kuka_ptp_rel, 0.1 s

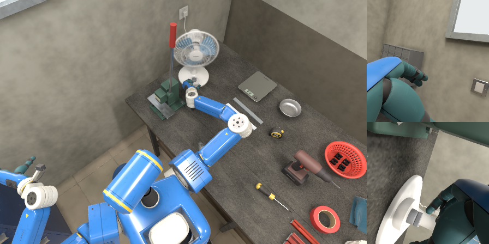R joints 24 118 -34 116 32 -45 23, 539 -585 1055, 28 -86 -44, 95 31 -1, 36, tips 15 11 124, 15 82 125, 6 43 74. L joints 81 124 -23 133 75 -82 122, 413 350 1365, 89 -13 -44, -30 -89 -34, 96, tips 15 12 123, 21 -106 124, 4 -106 125. Torso joints 527. Base. Camera -177 -12 2161, 41 -28 -87, -56 -83 0

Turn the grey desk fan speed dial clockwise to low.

R: PTP_REL {A1 1.32, A2 4.27, A3 -3.13, A4 3.06, A5 -1.52, A6 1.58, A7 4.18}
R: GRIP(36.8)
L: PTP_REL {A1 -0.08, A2 -0.15, A3 0.13, A4 -0.01, A5 -0.06, A6 -0.15, A7 0.01}
